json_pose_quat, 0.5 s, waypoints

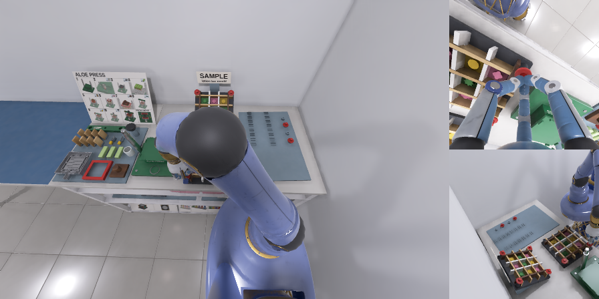R 290 346 88, 1 0 -100, 1 100 0, 0, tips 0 -7 146, 7 3 146, -5 3 147. Base. Head 1 57. Camera 10 153 734, 54 1 -84, 2 -100 0
{"arm": {"position": [0.290, 0.346, 0.088], "rotation": [0.004, 0.004, 1.000, -0.002], "gripper": 0.000, "thumb": [0.000, -0.007, 0.146], "index": [0.007, 0.003, 0.146], "middle": [-0.005, 0.003, 0.147]}, "base": [0.000, 0.000, 0.000], "head": [0.024, 0.994]}

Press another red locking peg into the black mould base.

{"arm": {"position": [0.290, 0.346, 0.089], "gripper": 0.021, "thumb": [0.000, -0.020, 0.146], "index": [0.018, 0.010, 0.146], "middle": [-0.018, 0.010, 0.146]}}
